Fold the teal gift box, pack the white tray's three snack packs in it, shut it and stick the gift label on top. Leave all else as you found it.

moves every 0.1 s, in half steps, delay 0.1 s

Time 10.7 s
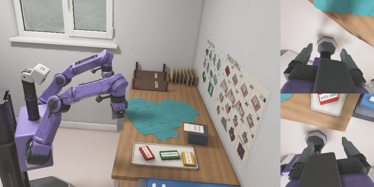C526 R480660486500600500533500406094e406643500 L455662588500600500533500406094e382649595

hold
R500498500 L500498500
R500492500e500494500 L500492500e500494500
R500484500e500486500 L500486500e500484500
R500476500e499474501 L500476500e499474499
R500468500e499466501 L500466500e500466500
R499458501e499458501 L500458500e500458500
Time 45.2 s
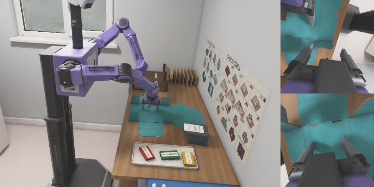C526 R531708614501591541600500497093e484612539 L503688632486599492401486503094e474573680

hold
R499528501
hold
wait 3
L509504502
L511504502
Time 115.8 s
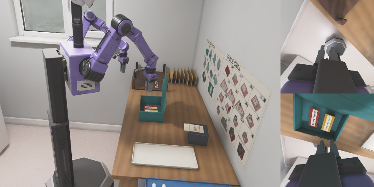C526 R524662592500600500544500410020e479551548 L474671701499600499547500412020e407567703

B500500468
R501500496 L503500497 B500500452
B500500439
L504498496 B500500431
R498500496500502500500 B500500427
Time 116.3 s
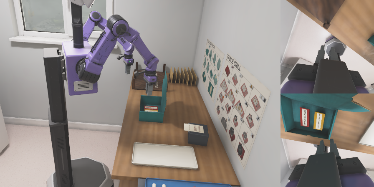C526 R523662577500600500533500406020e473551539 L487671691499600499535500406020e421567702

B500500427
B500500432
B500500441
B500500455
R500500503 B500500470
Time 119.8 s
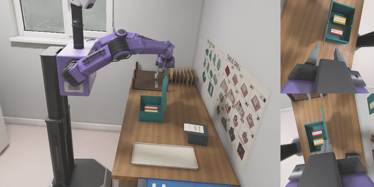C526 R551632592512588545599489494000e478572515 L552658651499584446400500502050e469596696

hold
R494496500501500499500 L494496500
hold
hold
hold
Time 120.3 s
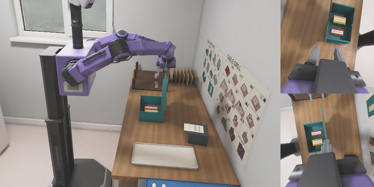C526 R552631592513588546599488496000e480575515 L552658651499584445400502505050e471598694

hold
R496496502
R494496500 L496496502
R497498500 L497496500
hold
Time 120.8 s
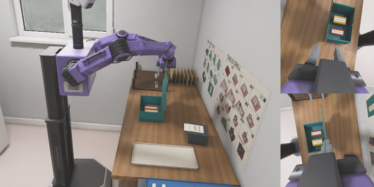C526 R552631592513588547599488495000e480574515 L552657651499584446400502504050e471597694

hold
hold
R493508499
R490518499500502500500
R489522498
R493520499 L500500500
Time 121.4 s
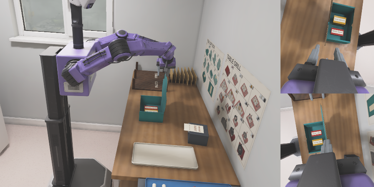C526 R551632592513588547599488495000e479574514 L552657651499584446400502504050e471597695

R493516499
R492512500
R489512500
R486514501
R483516501
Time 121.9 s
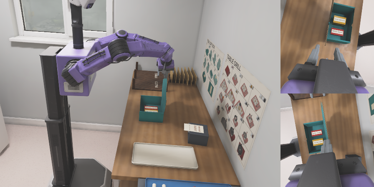C526 R549635592513587547599488494000e479574513 L552657651499584446400502504050e471597695

R479520502
R470524503e492496485
R460530502e489494482
R455538502e489494482
R452548502e489494485
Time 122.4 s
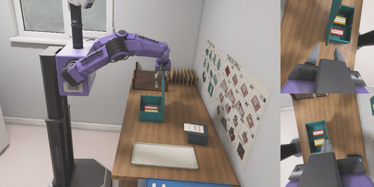C526 R543636592515587547599487494000e476571509 L551657651499584446400502504050e471597695

R453560503e494496489
R456570503
R468554503
R473550500
R484546499
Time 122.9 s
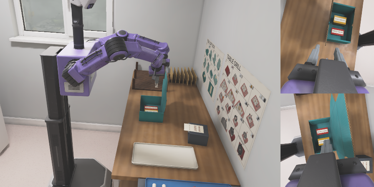C526 R535647593513588546599488494000e475571508 L552657651499584446400502504050e471597695

R493546499
R503538500
R503526500
R501512501
hold
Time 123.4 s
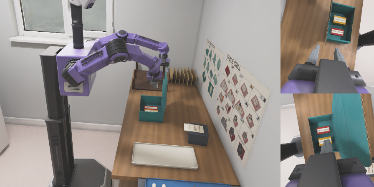C526 R534655593513588546599488495000e477573508 L552657651499584446400502504050e471597695

hold
hold
hold
hold
hold
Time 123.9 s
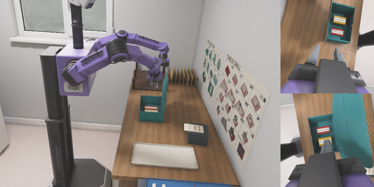C526 R534655593513588546599488495000e477573509 L552657651499584446400502504050e471597695

R501500499
hold
hold
hold
hold
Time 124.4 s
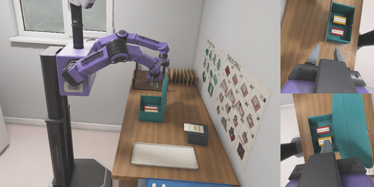C526 R534655593513588546599488495000e477573509 L552657651499584446400502504050e471597695

hold
R483494501
R465486500
R452474496
R451466485500500500510
R468468449500500500508
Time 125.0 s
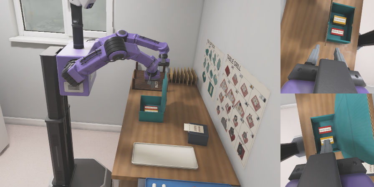C526 R528652592513588547599488494000e474569507 L552657651499584446400502504050e471597695

R488476410500500500512
R504484378
R509488367500500500506
R514492364e455532401
R522498370499500501516e461540412
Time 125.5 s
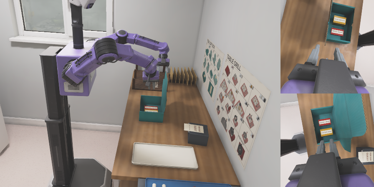C526 R527648571514587547599487494019e464570489 L552657651499584446400502504050e471597695

R545514395503498506500
R572534422507498510516
R596554455513498512500
R602562477513500512500
R578548493512500508500
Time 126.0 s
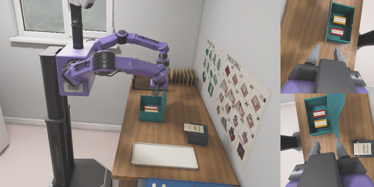C526 R539653556509585551600493495051e466580482 L552657651499584446400502504050e471597695

hold
hold
hold
hold
hold
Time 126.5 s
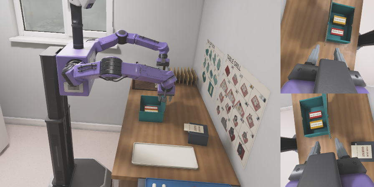C526 R546657555507584555600496495051e473587485 L552657651499584446400502504050e471597695

hold
hold
R503500500
hold
hold
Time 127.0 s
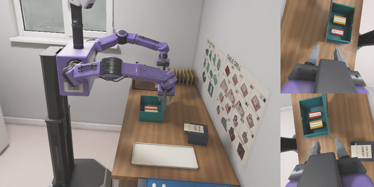C526 R546658555507584554600495494051e473587485 L552657651499584446400502504050e471597695

hold
hold
hold
R498448496500500500485
R500398492499500501469
R501356499
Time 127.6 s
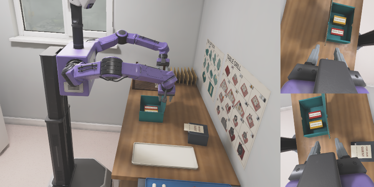C526 R547657555507584554600496494051e473586485 L552657651499584446400502504050e471597695

R502350515499500499488
R507374558496500496500
R514408600490500493492
R518448634488500492500
R519478651487500491500e538474612
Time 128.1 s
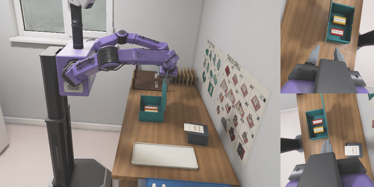C526 R548629563509585551600493494000e472574496 L552657651499584446400502504050e471597695

R515508655491500492500
R510530645493500493500
R506530603
R502520557
hold
